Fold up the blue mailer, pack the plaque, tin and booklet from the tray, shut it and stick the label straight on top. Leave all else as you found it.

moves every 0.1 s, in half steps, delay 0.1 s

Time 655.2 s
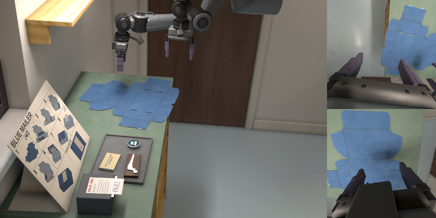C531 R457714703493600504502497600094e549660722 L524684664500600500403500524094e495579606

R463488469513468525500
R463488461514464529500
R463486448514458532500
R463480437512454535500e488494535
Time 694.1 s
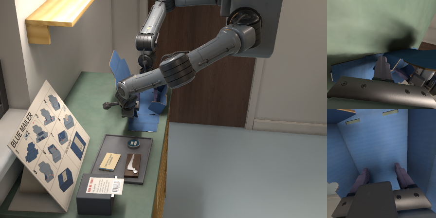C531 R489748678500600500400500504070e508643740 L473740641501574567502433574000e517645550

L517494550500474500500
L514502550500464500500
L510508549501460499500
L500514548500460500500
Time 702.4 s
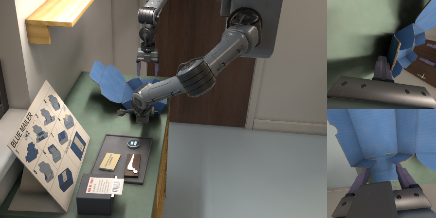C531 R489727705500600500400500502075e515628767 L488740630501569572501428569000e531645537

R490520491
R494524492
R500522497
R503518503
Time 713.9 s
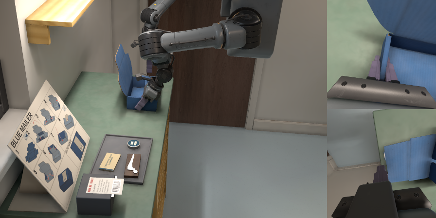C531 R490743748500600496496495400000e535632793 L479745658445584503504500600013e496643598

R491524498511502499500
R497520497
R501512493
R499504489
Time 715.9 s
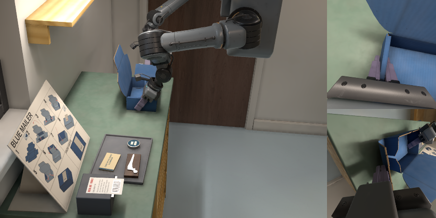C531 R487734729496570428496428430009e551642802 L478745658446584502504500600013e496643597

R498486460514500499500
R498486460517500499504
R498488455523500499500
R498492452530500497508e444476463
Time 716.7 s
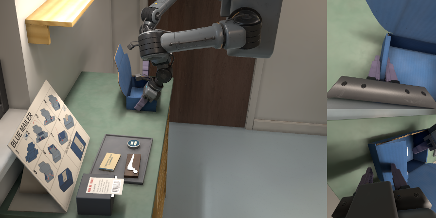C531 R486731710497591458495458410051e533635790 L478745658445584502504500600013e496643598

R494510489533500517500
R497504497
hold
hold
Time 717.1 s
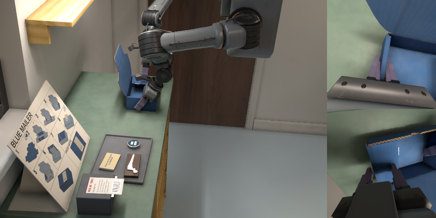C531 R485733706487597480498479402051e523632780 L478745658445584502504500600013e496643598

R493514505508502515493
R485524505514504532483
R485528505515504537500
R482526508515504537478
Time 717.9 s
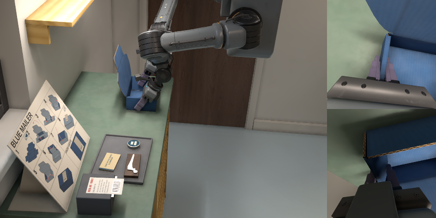C531 R480740708452588496498494400028e521640776 L478745658446584502504500600013e496643598

R498516509508504510500
R499514513
R502512513
R501510511
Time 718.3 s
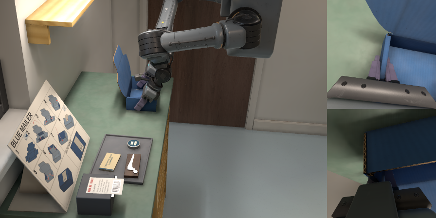C531 R478742709443582501496498400020e520642774 L478745658447585502504500600013e496643598

R502508510
R502504510e494498486
R502502510506502497500
R500498508
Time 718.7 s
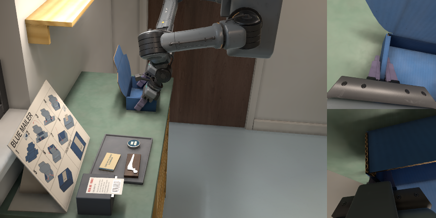C531 R478742710442581501495498400015e520641774 L478745658446584502504500600013e496643598

hold
hold
hold
R500510506500500497507
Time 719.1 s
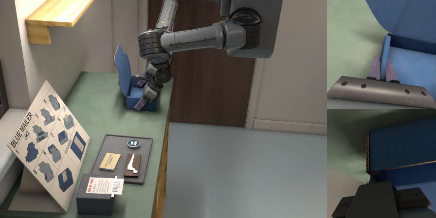C531 R478742711442581503495500400013e520641773 L478745658445584502504500600013e496643598

R500522506
R500530506501502499500
R500540506
R503542506501502499507
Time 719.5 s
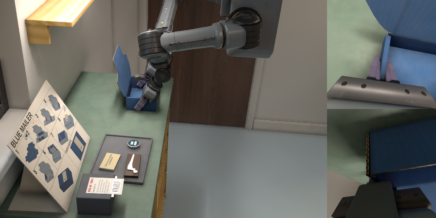C531 R478744711443582503495500400015e520642773 L478746658447585502504500600013e496643598

R503548506
hold
R499538504
hold
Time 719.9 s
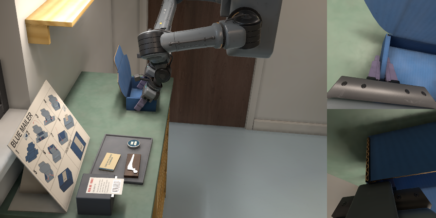C531 R479746711448585502495500400014e520643773 L478746658448585502504500600013e496643597

hold
R500536506504502514516 L500502500501500514517
hold
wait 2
R499538501501498514500
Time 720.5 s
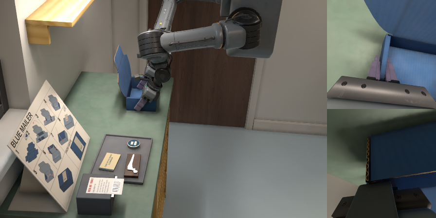C531 R479746711448585503494500400025e520643773 L478746658447585502503500600013e496643597

hold
hold
hold
R499520501 L497504500
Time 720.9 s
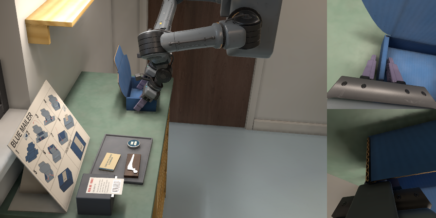C531 R479746711448585503493500400029e520644773 L478745658445583503504499600030e496643598

R499494501 L489494503499500507500
R510458498499498507500e502474507 L494468503499500499500
R530418497498498493500e502448513 L524430500499500483500
R533406500493502478520e510438525 L536416481500494476538
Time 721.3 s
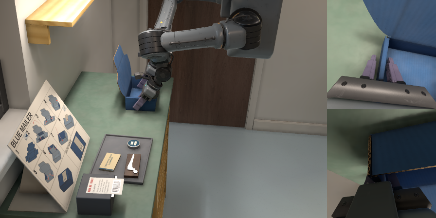C531 R480742711448585504494500400030e520641774 L477742659445583503505500600030e496641598

R526422510484512467500e523444537 L532434453505482477500e505440450
R514442521475522462500 L520460427506470481500e511444440
R498454526467530459500 L508480402508460485500e521458420
R489462530461534457500 L500494390509452487500
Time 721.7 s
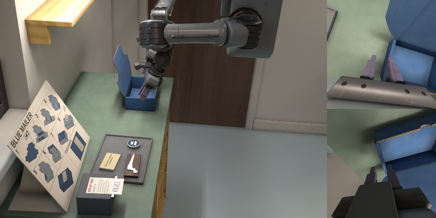C531 R485725713468595496484491402030e524629781 L484727649459591500492497600030e497628587

R486466530458534457500 L500498384509450487500
R487468532458534457500 L497498384511452488500
R487470532460536455500 L498498385511452488500
R486470530460536455500 L498498385511452488500e566496406
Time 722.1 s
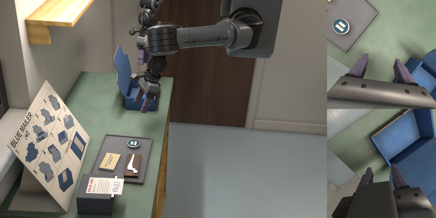C531 R483717720496596471454473416050e534629792 L483726624469595494456491589068e506626564

R484468529460534455500 L496498386511452488500e572498414
R483466522460534455500e503516503 L497496384509452490500e576514415
R478468512460534455500e494516492 L498496385509452490500e578514425
R472466507460534458500 L497498384511452488500e575506441
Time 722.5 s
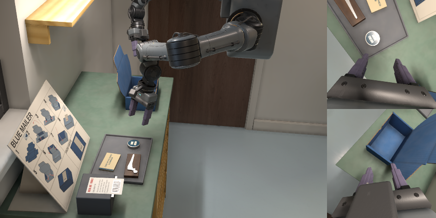C531 R480711726513583445427471438050e537633794 L483725602479597492429490570068e523627543

R470468503461534457500 L496498386511452488500e571508451
R470466503460534455500 L497502390509452490500e560508463
R470466503458534457500 L498514395509454490500e545512474
R469466504460536458500 L498524409508458491500e530510484
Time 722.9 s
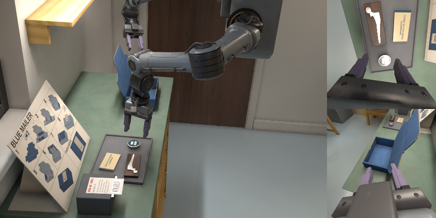C531 R473702728518552416405487472050e535639792 L482725573491600495406493533068e538629532

R470468503462534458500 L499534429505466491500
R473472503465530461500 L498534452505476494500
R476476503472526469500 L497526470503484497500
R485482502478520477500 L498514485501490499500
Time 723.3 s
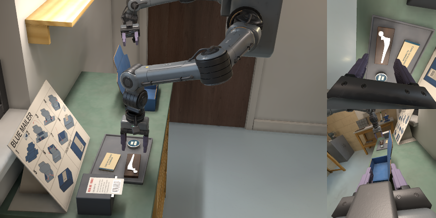C531 R466695728506521402401514497050e537650791 L481731557499600500400499507068e543631529

R490488502485512487500 L501506496
R493494502493506493500
hold
hold
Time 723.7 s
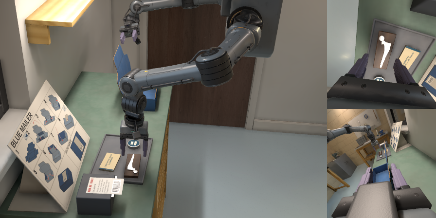C531 R463692729497509400404527505050e541657792 L481733555499600501400499503068e543632529

R501500499500500500500
hold
R500502500
L496506499499500499496
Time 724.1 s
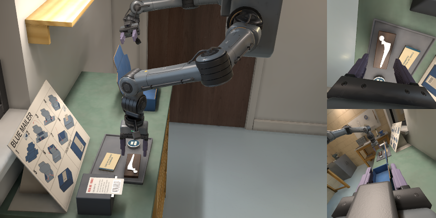C531 R464691729497509400404527505050e541657792 L481733555499600500400499503068e543632529

L490516496
L490528496
L497542497
L500544500500502500500
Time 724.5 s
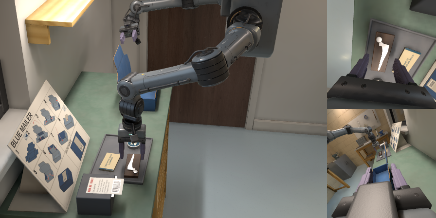C531 R463692729497509400404527505050e541657792 L480737555500600500400500503064e540632531

L500534500
L499526499
L500524500
L499518501
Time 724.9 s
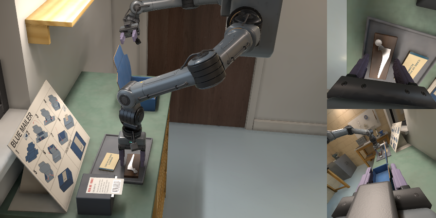C531 R463692729497509400404527505050e541657792 L480745554500600500400500504064e538635532

L500510500
hold
hold
L500498500500500500480
hold
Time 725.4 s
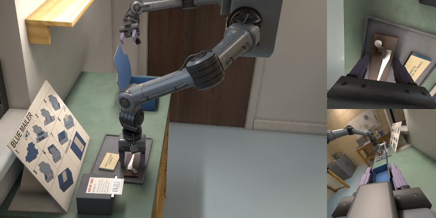C531 R463692729497509400404527505050e541657792 L480747554500600500400500504064e537636533

L500500500
hold
hold
hold
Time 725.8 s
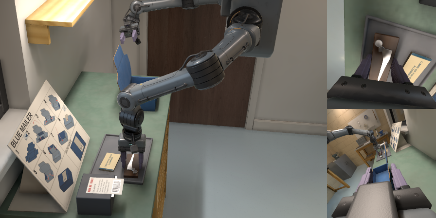C531 R463692729497509400404527505050e541657792 L480747555500600500400500504051e537636533

hold
L500500500500500500490
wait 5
L500482500
L500462506
Re500502500 L501440525e507476495
L503428551500500497500
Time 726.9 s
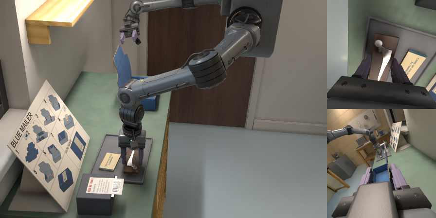C531 R463692729497509400404527505050e541657792 L480741556500600500400500504051e538635532

L504428576
L508440596500500497500
L510460609501502496500
L507480614501502496500e441484541
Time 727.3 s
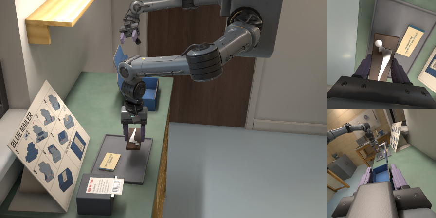C531 R463692729497509400404527505050e541657792 L481727574501600499400501504051e536630533

L507492620
L507498620500500497500
L509500621
L509500621500502497500e430498577
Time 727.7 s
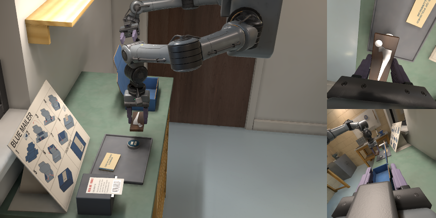C531 R463692729497509400404527505050e541658792 L483725600504600499400504504051e522628544

L509500621501502496500e431480588
L509500621e437482597
L507500620500500497500
L510500620
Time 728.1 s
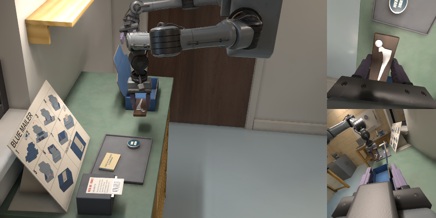C531 R463692729497509400404527505050e541658792 L485725627506600499400506505051e507625563

L509498621501500499500e460500601
L507500620501502499500e466484612
L507502620500502497500e473492616
L506506619e483510611
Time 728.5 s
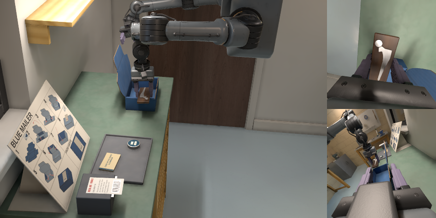C531 R464691729497509400404527505050e541658792 L487725654508600499400508506051e497625587

L508512607501500499500e491516597
L507512590
L502512564
R500500500 L502508537
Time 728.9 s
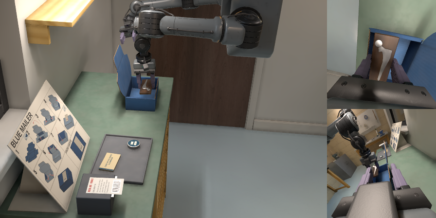C531 R463692729497509400404527505050e541657792 L489728677509600499401509506051e495628609

L501504514
hold
hold
hold
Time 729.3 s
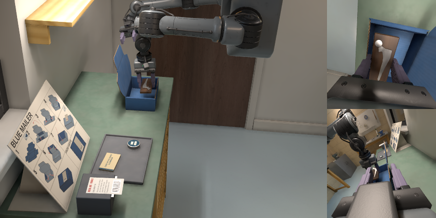C531 R463692729497509400404527505050e541657792 L489729680509600500401509506051e495629614

L500512500
L500528500
L503550497
L503564497
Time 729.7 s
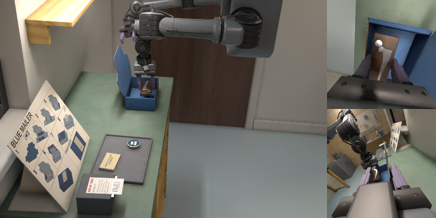C531 R463692729497509400404527505050e541657792 L489733679509600499401509506051e495631615

L503558500
L500546500
L500530500
L499518499500500500510
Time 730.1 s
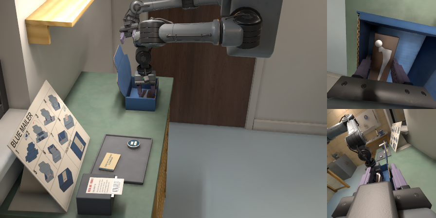C531 R463692729497509400404527505050e541657792 L489745679509600499401509506051e496639616

L500508500500500500509
hold
hold
hold
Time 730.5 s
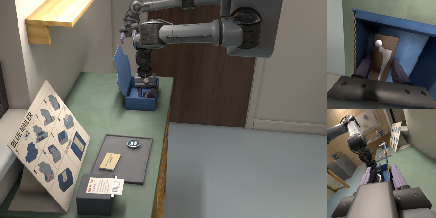C531 R463692729497509400404527505050e541657792 L490747679509600499401509506059e496641617

hold
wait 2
L499484499e497482500
L499462499
L501432490
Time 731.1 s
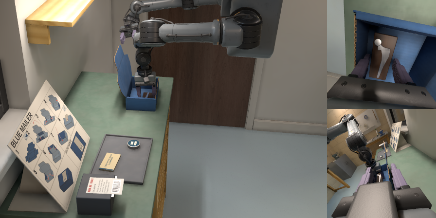C531 R464692729497509400404527505050e541658792 L489744679509600499401509506060e496639617

L503414476
L497422449
L493444424499502499506
L490470404499510501500e506466413
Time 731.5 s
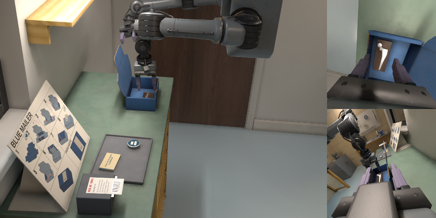C531 R463692729497509400404527505050e541658792 L489727671509600500401509506060e495629608

L486488393496520504500e510470417
L487496389495538509500e516468423
L486498390492554512500e519470425
L487498392491564516500e523472427
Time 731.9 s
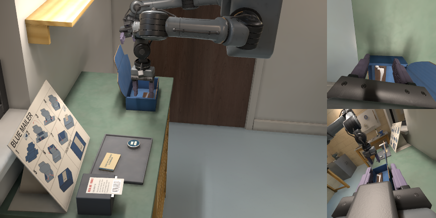C531 R463692729497509400404527505050e541658792 L486725647503600495404504528060e497622589

L489498393490568518500e528472428
L490500391491568516500e536476422
L489500393491566516500e546496404
L489500393491568516500e561520388
